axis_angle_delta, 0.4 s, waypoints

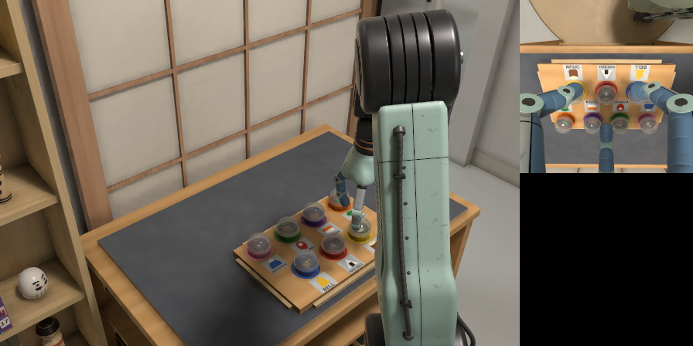R -297 -305 180, -1 0 -100, 86 -50 0, 65, tips 0 -41 146, 35 20 146, -35 20 146. Base. Camera 386 196 861, -52 -62 -58, -76 64 0

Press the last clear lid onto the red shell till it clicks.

done
